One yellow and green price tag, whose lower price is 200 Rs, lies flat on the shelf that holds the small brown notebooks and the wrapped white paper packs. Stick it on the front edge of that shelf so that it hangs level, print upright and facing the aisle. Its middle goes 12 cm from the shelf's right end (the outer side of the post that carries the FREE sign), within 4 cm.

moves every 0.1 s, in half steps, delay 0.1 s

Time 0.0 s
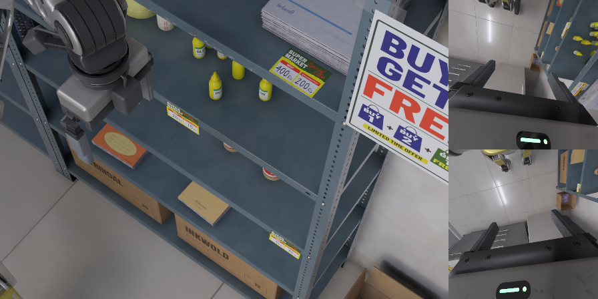C562 R415711316500600501560499580110e357678280 L463712375500600500560500580110e421686427

hold
L505500501502504496500
L515500505506510490500e516510507
L521502509511516482500e519514510
L526504513513520479500
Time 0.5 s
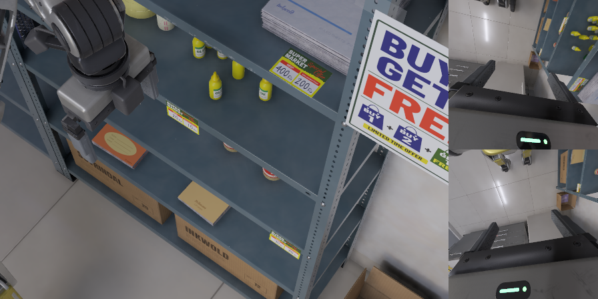C562 R415712317500600501560499580110e357678280 L466712377510599505566490574110e424688428

L525504515514522476500
L522504517515522475500
L521504520518522476500
L519506521518522476500e484506516
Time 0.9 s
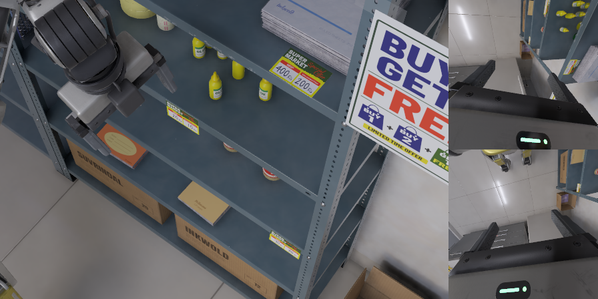C562 R415711317500600501560499580110e357678280 L470713380527595513573471562110e423689431

L517508525518520476500e480508521
L514510529521520476500
L515516533521520476500
L519520537521520476500
